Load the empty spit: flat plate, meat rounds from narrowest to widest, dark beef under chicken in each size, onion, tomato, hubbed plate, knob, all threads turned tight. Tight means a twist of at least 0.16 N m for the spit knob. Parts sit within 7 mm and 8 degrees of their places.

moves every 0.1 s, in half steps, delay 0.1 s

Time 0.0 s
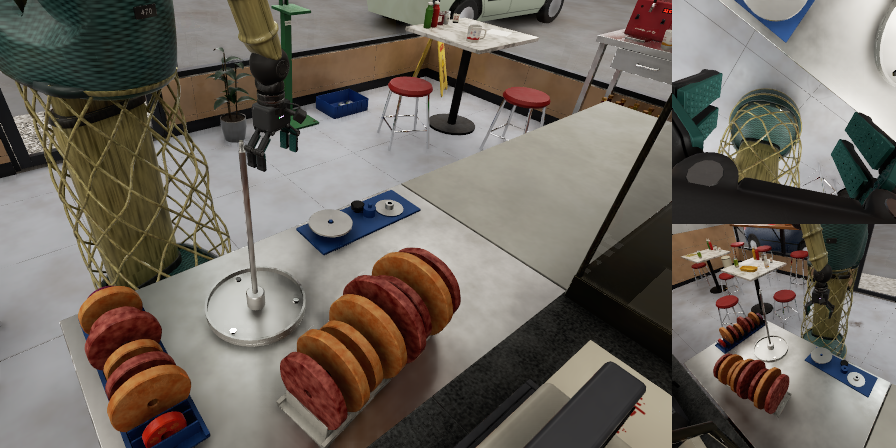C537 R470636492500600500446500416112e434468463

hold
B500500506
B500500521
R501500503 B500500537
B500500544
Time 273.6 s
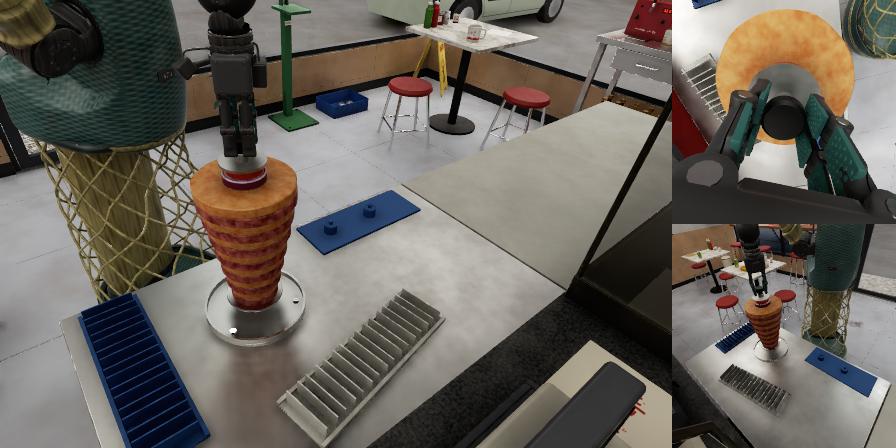C537 R467587417500600500490500599037e359476425

R500500500500500500500
hold
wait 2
R500500500500500500500
hold
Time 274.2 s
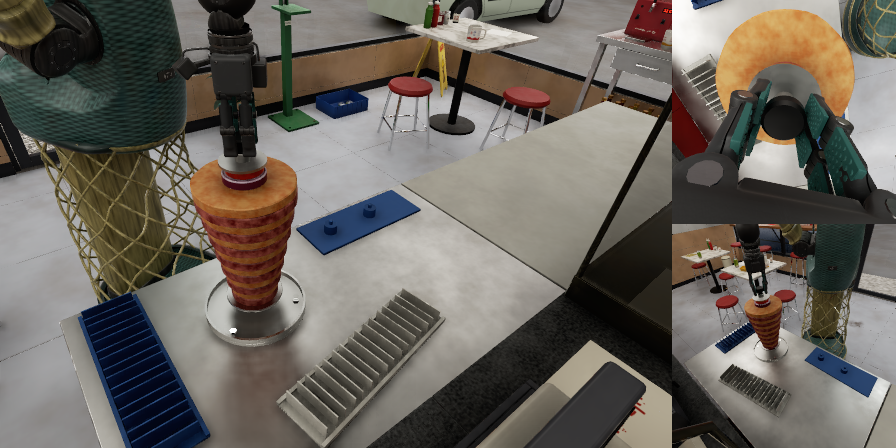C537 R467587417500600500491500600037e359476425

hold
hold
R500500500500498500511
hold
hold
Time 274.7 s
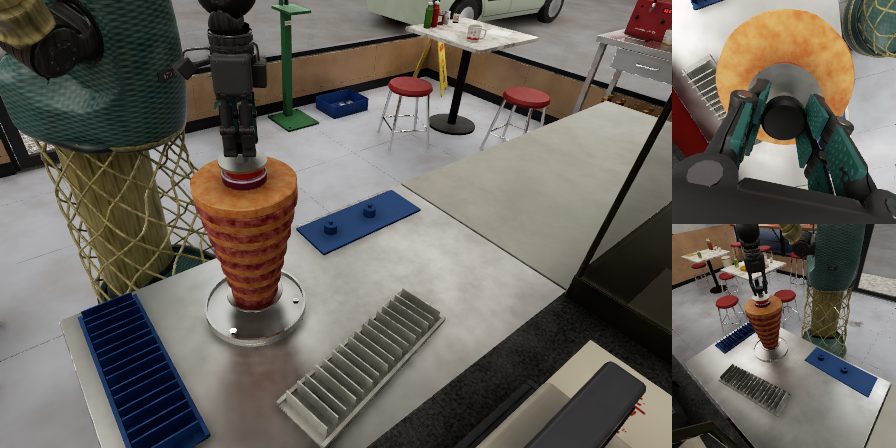C537 R467587416500600500491500600043e359476425

hold
R501498503500492500500
R501500503500454500500
R500500500500414500500e480542447
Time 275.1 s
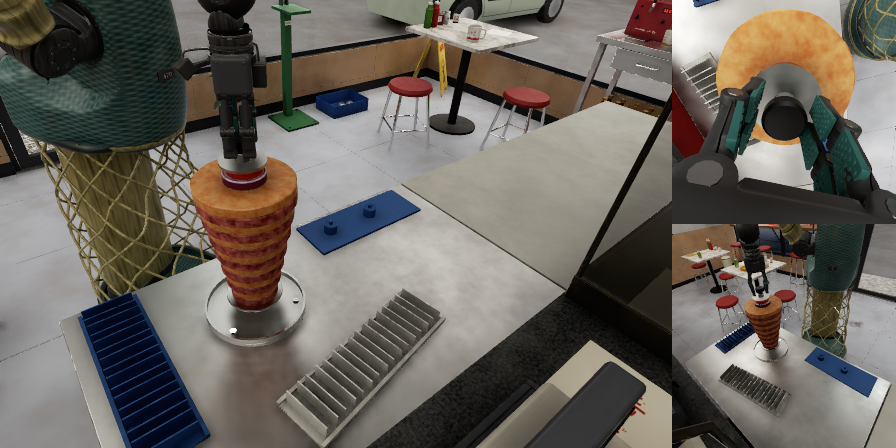C537 R467587417500600500484500599048e359476425

R499502497500398500500e475554437
R499502497500396500500e478554440
R501500503500398500500e482552448
R500498504500398500500
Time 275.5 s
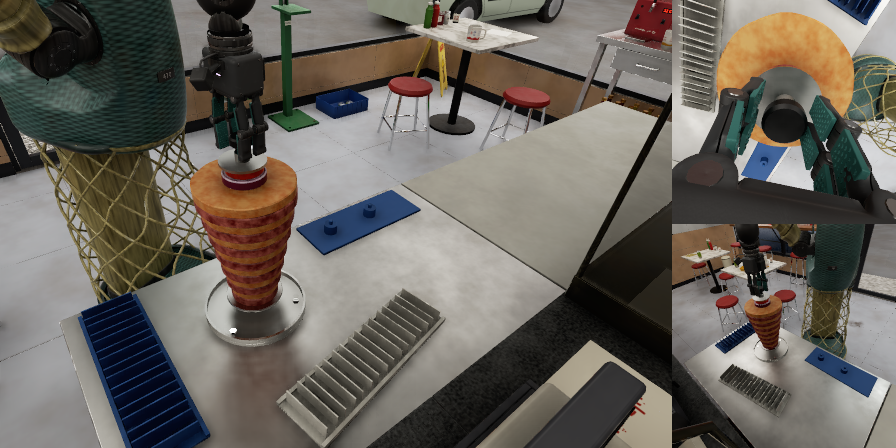C537 R467587416500600500420500560048e355486413

R501498503500396500500e487550456
R500500500500396500500
R500502500500398500500e491548462
R499500502500398500500
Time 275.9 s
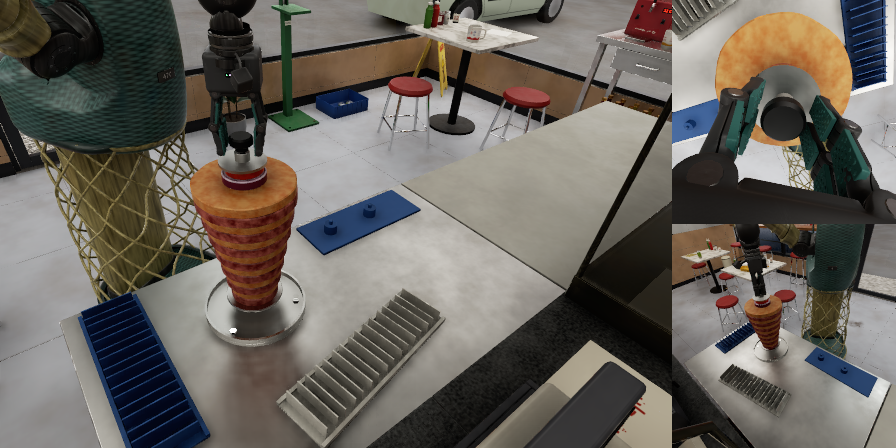C537 R467587416500600500401500485048e352497404

R501498503500396500500e493542469
R501498503500396500500
R499502502500398500500e497538475
R499500502500398500500
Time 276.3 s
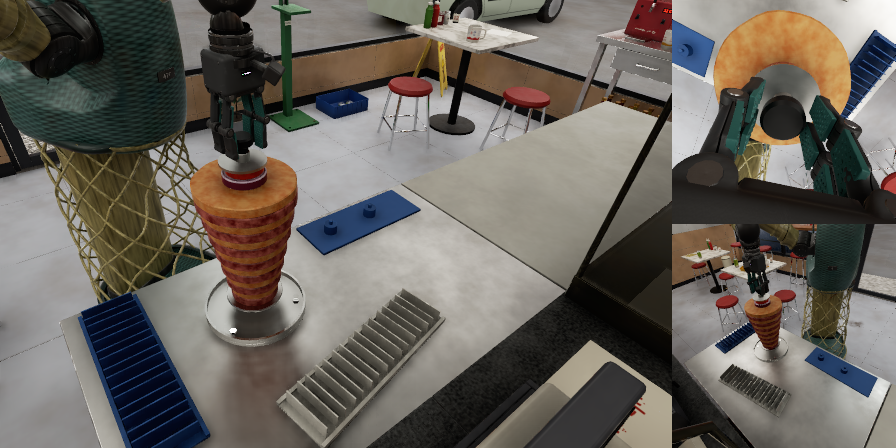C537 R467587416500600499441500419048e351506397

R500500500500396500500e497534480
R501498503500398500500
R501500503500398500500e498532482
R499500502500396500500
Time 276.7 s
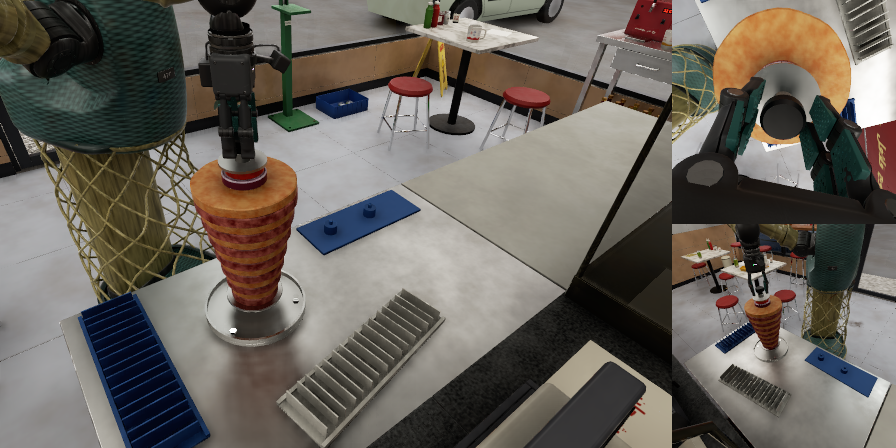C537 R467587416500600499516499401048e350513392

R499502502500396500500
R500500500500396500500e500528485
R501498503500398500500
R501500503500398500500
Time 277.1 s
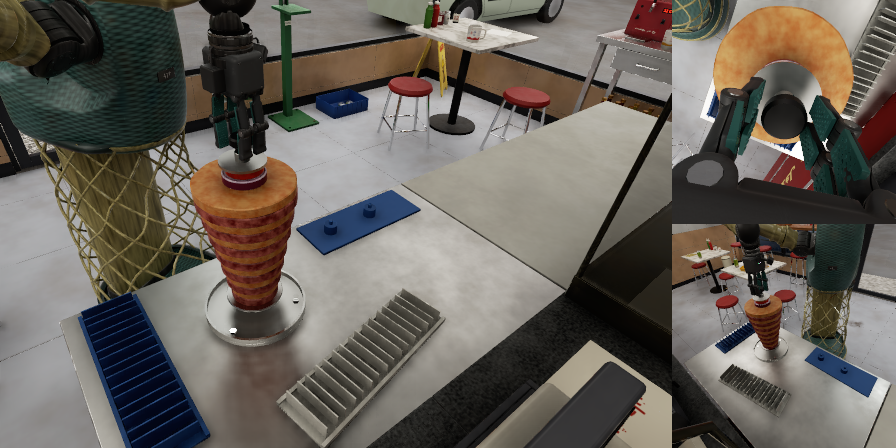C537 R467587416500600499575500434048e350519389

R499500502500396500500e500526489
R499500502500396500500
R500500500500396500500
R502498501500396500500e502522490
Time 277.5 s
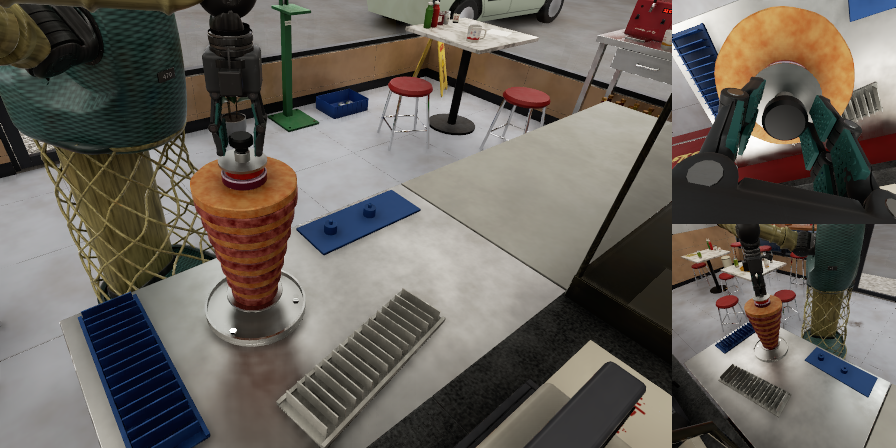C537 R467587416500600499598500517048e351524387

R501500503500398500500
R499500502500404500500
R499498502500440500500
hold
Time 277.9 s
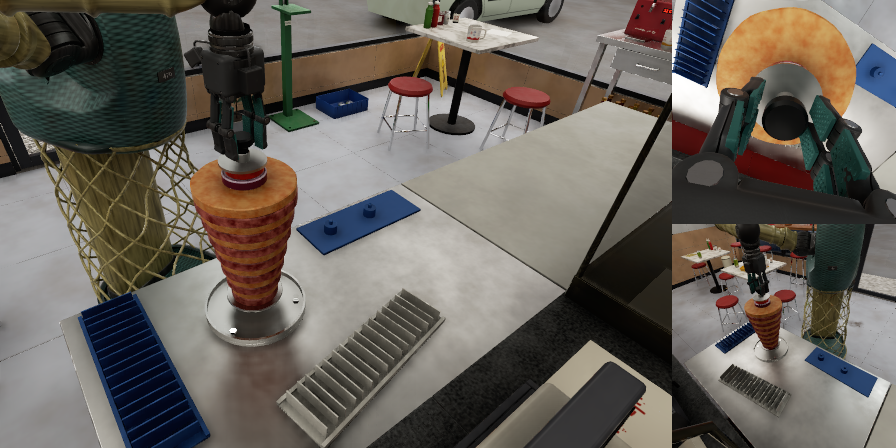C537 R467587416500600499562500578048e351528385

hold
R501500503500500500484
R500500500
hold
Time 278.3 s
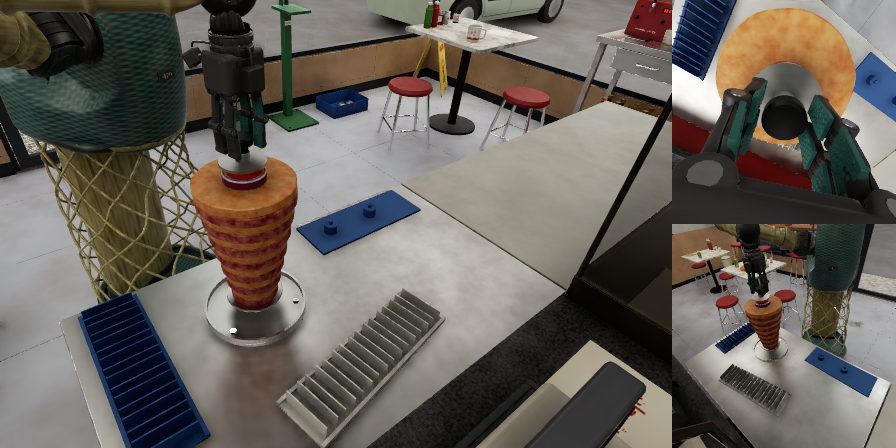C537 R467587416500600499559500581038e351528385

hold
R500500500500508500500
R500500500500544500493e500500500
R500500500500584500504
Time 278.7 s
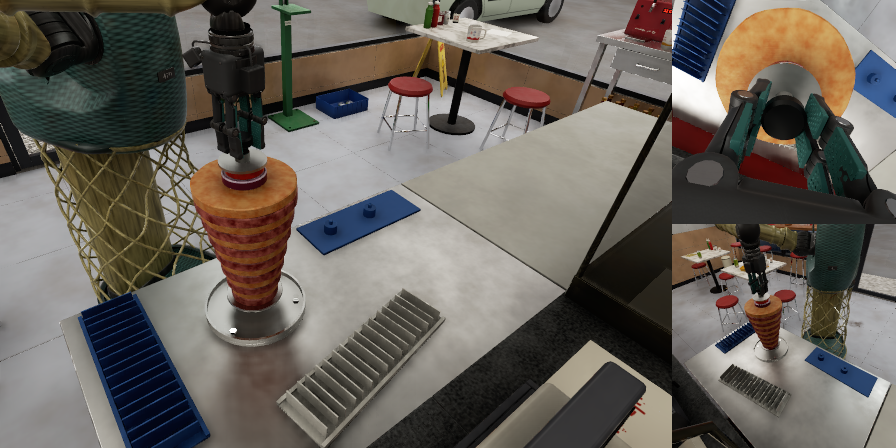C537 R467587416500600499565500576037e351528385

R500500500500600500500
R500500500500604500500e497482507
R500500500500604500500
R500500500500602500500e497482507
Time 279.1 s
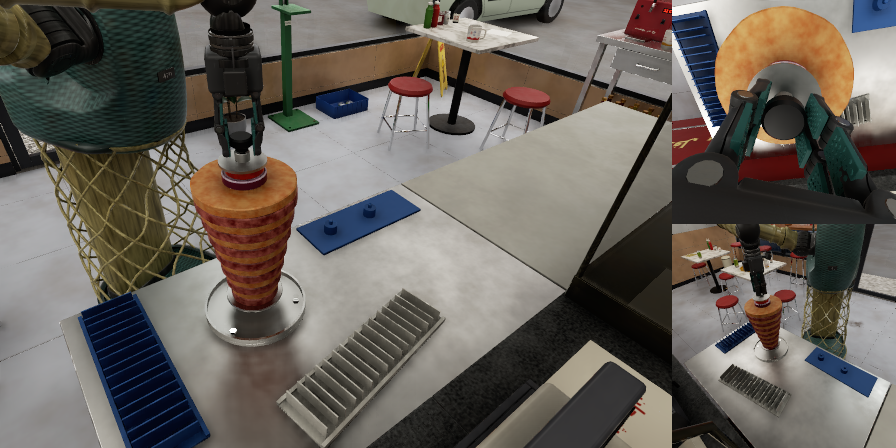C537 R467587416500600500599500511037e351525387

R500500500500602500500
R500500500500602500500e498480510
R500500500500602500500
R500500500500604500500e498478510
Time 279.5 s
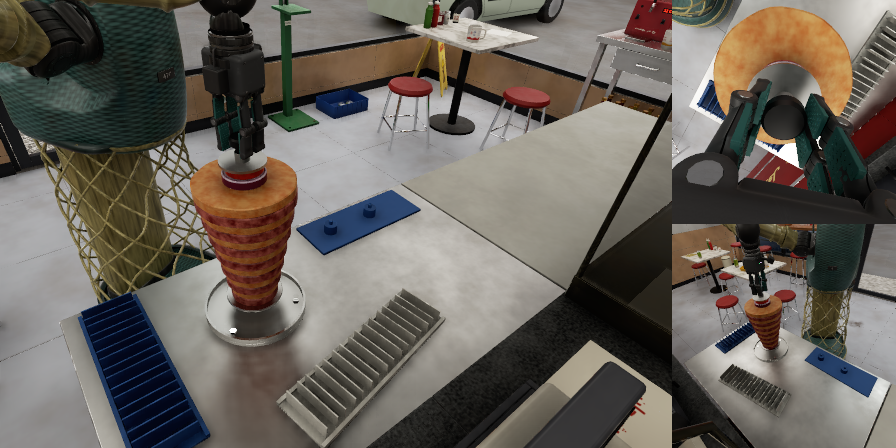C537 R467587416500600500578500438037e350520389

R500500500500604500500
R500500500500602500500e501474513
R500500500500602500500
R500500500500602500500e500470517
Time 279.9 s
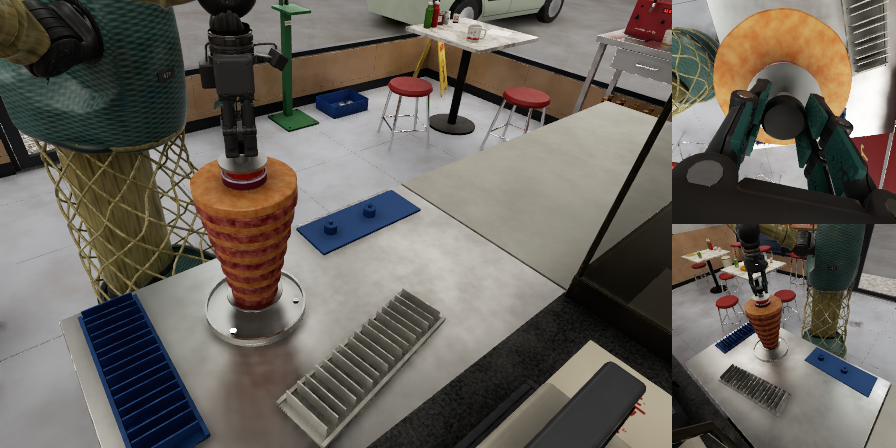C537 R467587416500600500511500401037e350515391

R500500500500604500500
R500500500502604501500e503470519
R500500500502604501500
R500500500500604500500e504464523
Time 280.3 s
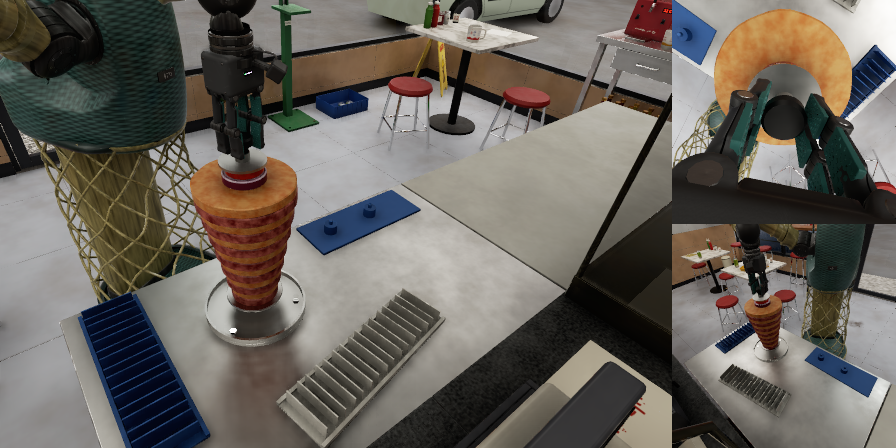C537 R467587417500600500437500422037e351508396

R500500500500606500500
R500500500500608500500e505460530
R500500500500608500500
R500500500500608500500e510454536
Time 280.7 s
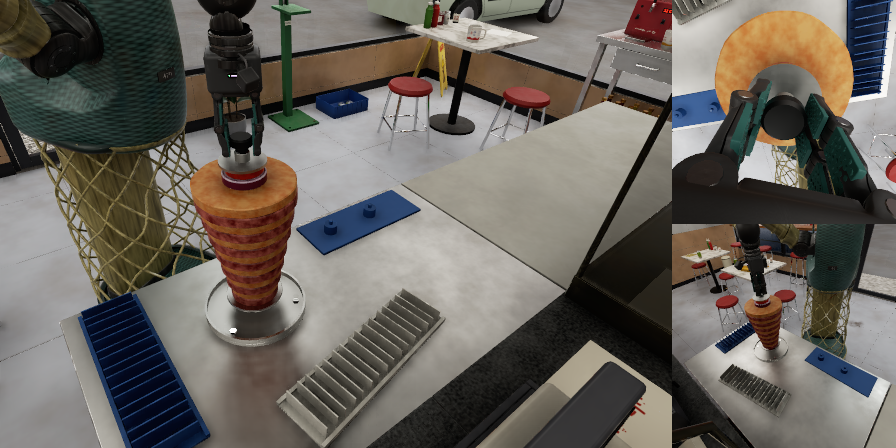C537 R467587417500600500402500482037e352499401

R500500500499608502500e513454539
R500502500499608502500
R500502500499608502500e518446552
R500502500499608502500
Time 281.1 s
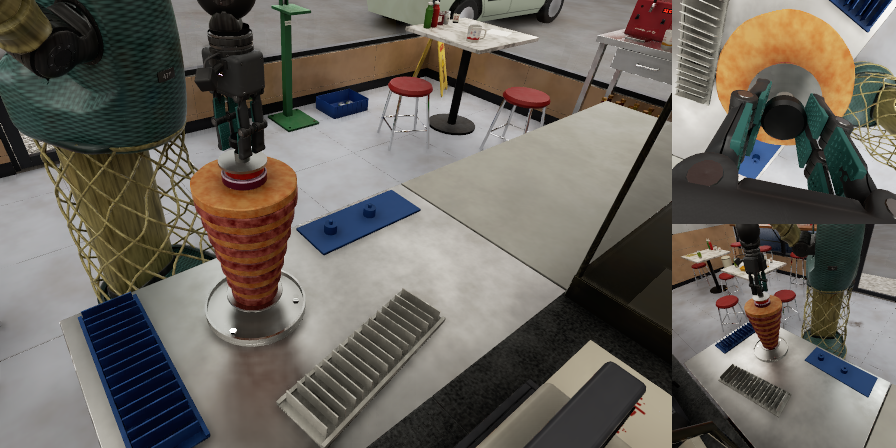C537 R467587417501600500420501560037e354488411

R500502500501600503500e524452554
R500502500501574503500
R500502500501550503500e522464547
R500502500502540501500e539444582
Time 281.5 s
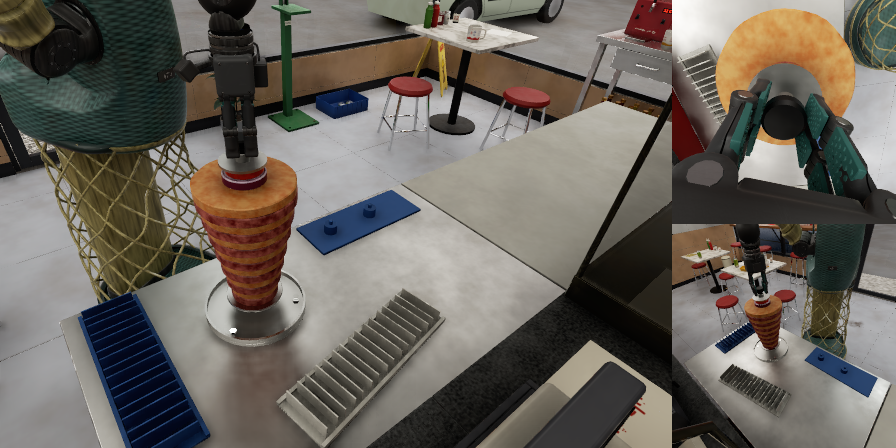C537 R467587417501600500484500599037e358478422

R500502500500538500500e556434610
R500502500499540502500e565440620
R500502500499540502500e569452619
R500502500499538502500e571462616
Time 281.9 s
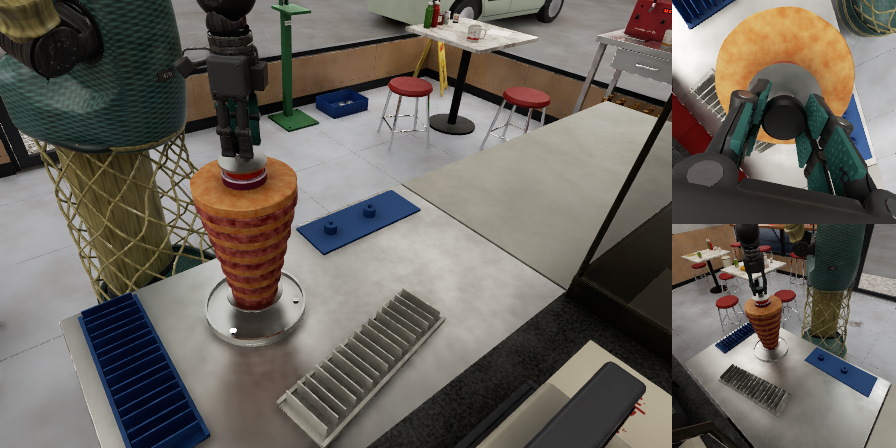C537 R467587417501600501514499599037e368466443

R501502498497538501500e570474611
R501502498497540501500e571484605
R501502498499540502500e575492605
R501502498499540502500e576500603
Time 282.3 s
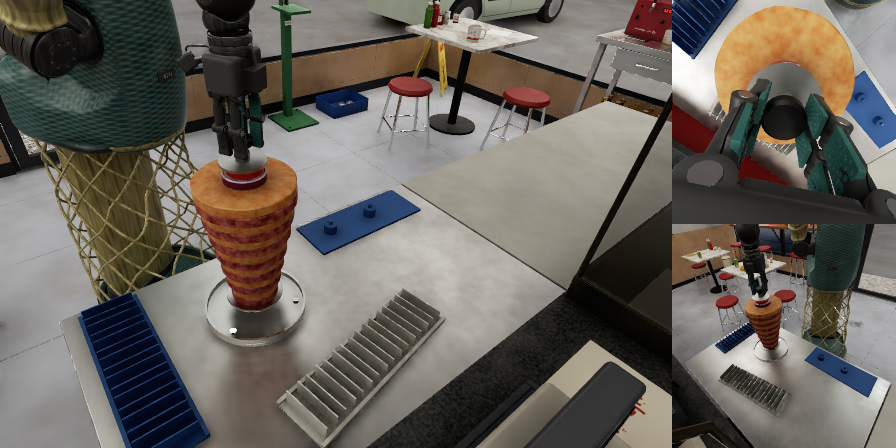C537 R467587417501600500539499592037e382460466

R501502498497528501500e554504571
hold
hold
hold
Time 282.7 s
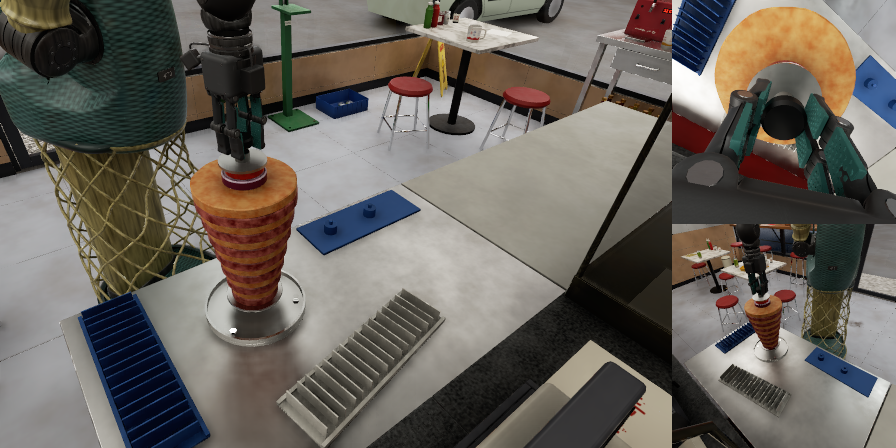C537 R467587417501600500555500584037e392459480

R500500500500500500500
hold
hold
hold
hold
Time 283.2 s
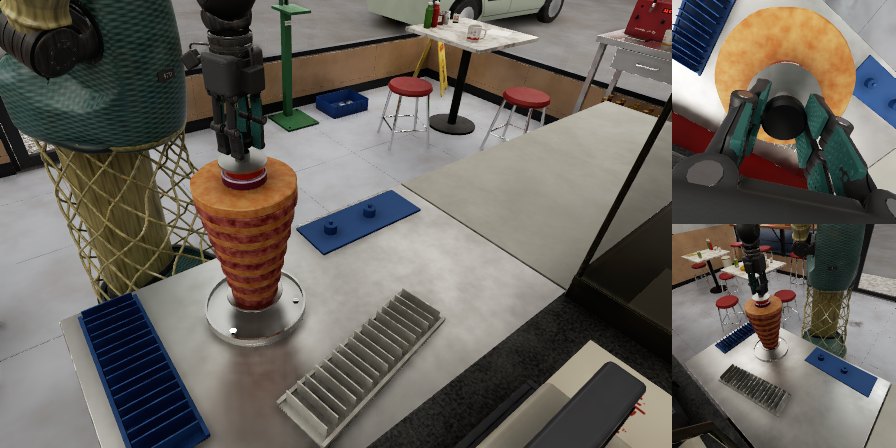C537 R467587417501600500555500584037e392459480

hold
hold
hold
R500500500500500500515
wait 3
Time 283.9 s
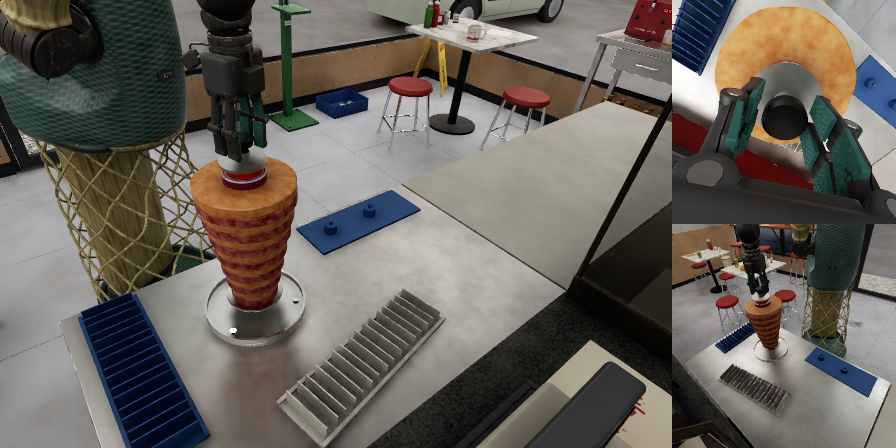C537 R467587417501600500555500584049e392459480

R499498502
R500488500499502502500e509500521
R501474498e519500540
R502454501e519498557
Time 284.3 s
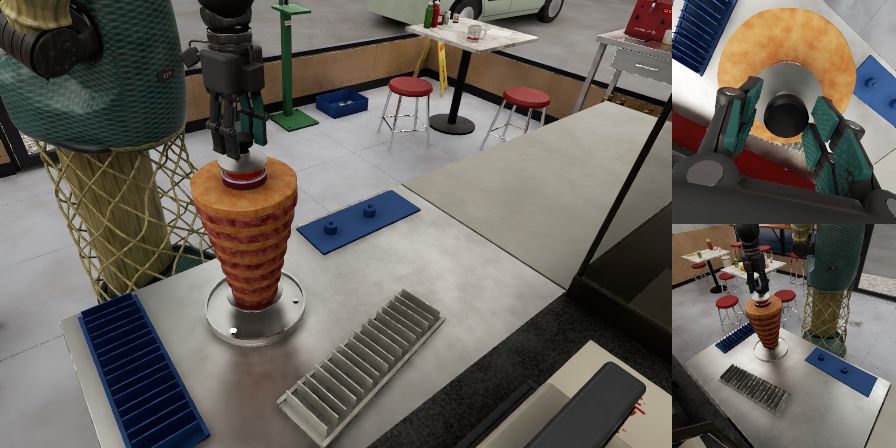C537 R467586416500600500555500583052e393459482

R501438503e518498569
R499432502e521502573
R500434500e522506569
R502446501e512504546
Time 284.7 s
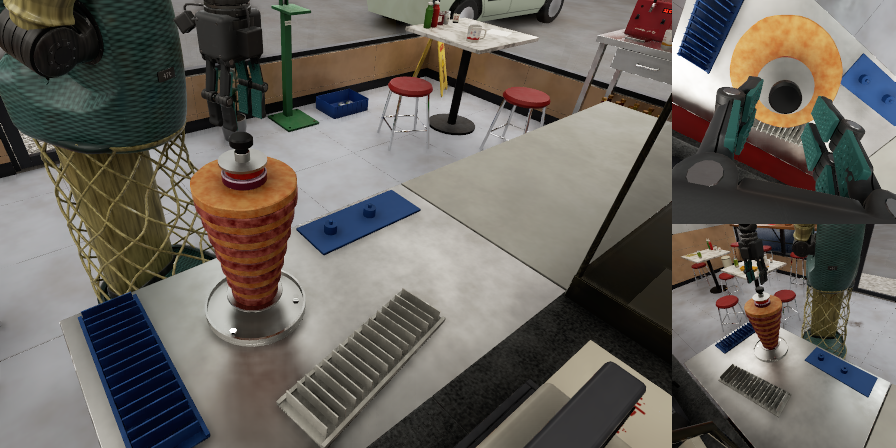C537 R467574416500600499556500583052e397459496

R502462501e501498520
R498480499e498498506
hold
hold
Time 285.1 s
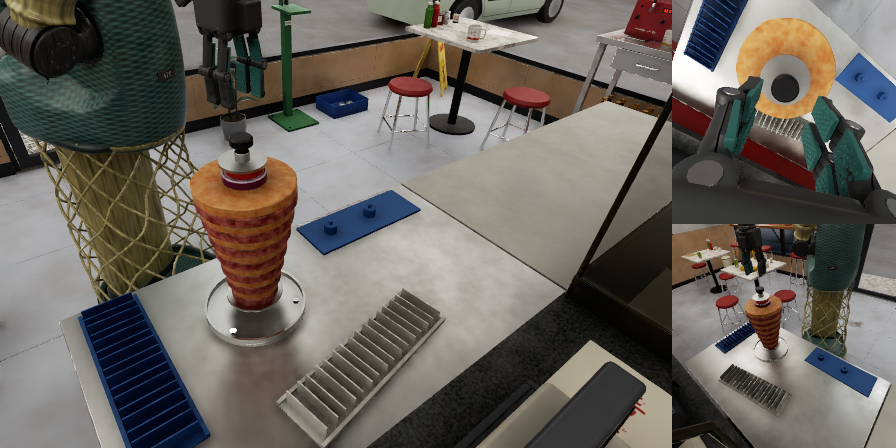C537 R467565416500600499556500583052e398459503

hold
hold
hold
hold
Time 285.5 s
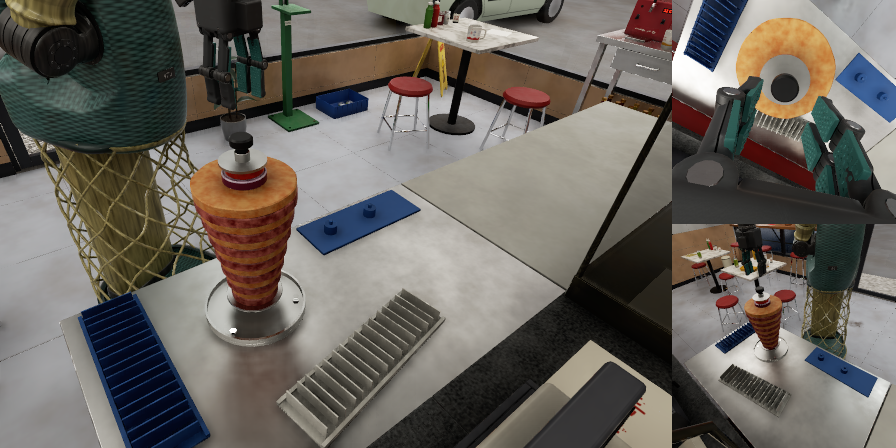C537 R467565416500600499556500583052e398459503

hold
hold
hold
hold
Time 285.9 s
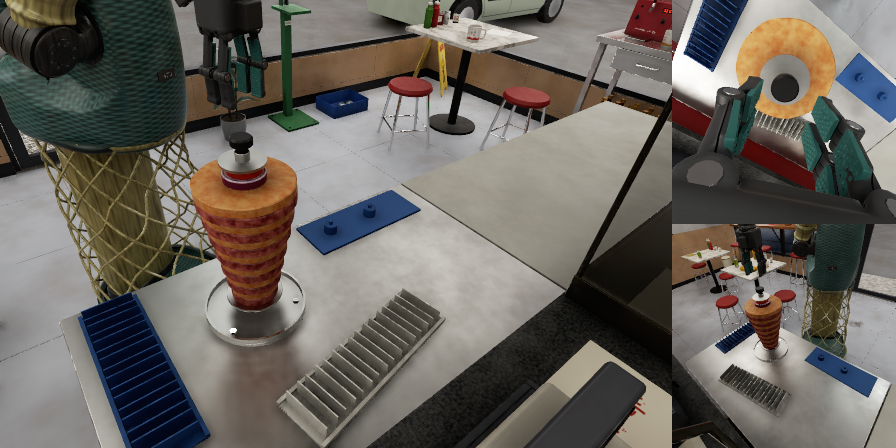C537 R467565416500600499556500583052e398459503

hold
hold
hold
hold
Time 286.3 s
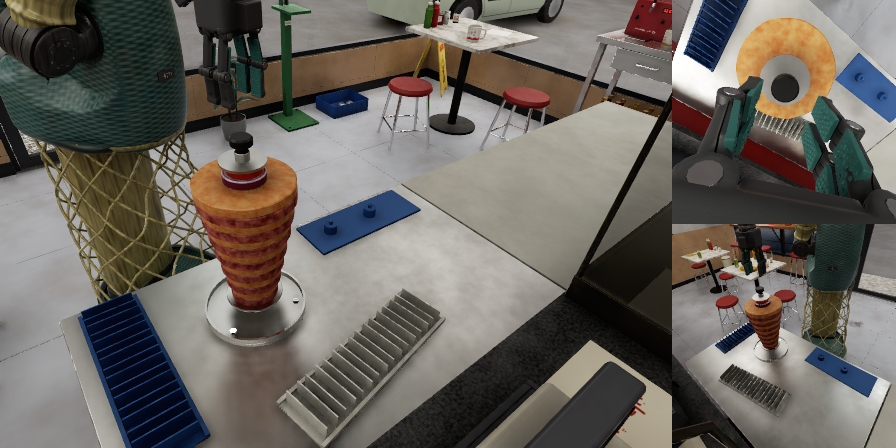C537 R467565416500600499556500583052e398459503

done
